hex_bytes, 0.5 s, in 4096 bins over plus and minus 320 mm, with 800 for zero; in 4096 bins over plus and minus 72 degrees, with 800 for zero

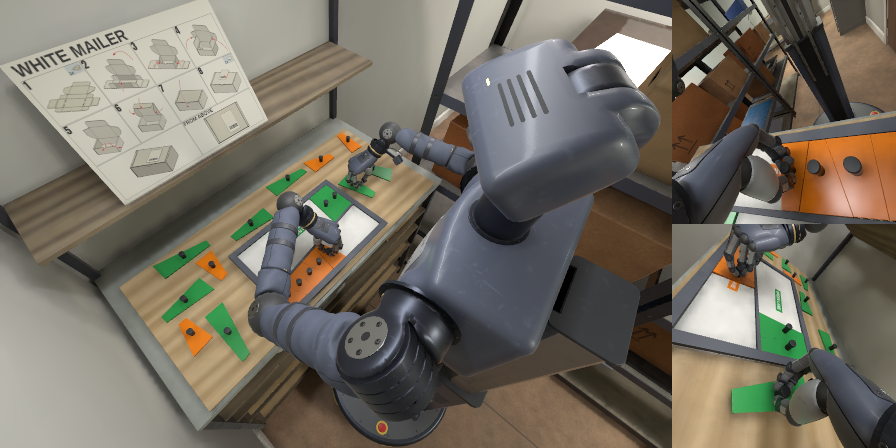R 97 848 759, 0 100 0, -93 0 -37, 6, tips 15 36 124, 24 55 125, 6 59 125, -10 40 61, -21 40 55. L -14 849 472, 4 100 -1, -98 4 21, 8, tips 16 -34 124, 24 -57 125, 7 -56 125, -10 -43 56, -22 -42 51. Base. Camera 889, 1 83 56, 100 -1 0

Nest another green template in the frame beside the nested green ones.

86C91D6F28007FD824FFF7FF8117FD7FA7F97FD8008008008018037F07FA8057F28027FE77D800800800A4A80085E8048027A28048017938058018058187FD806817800800800
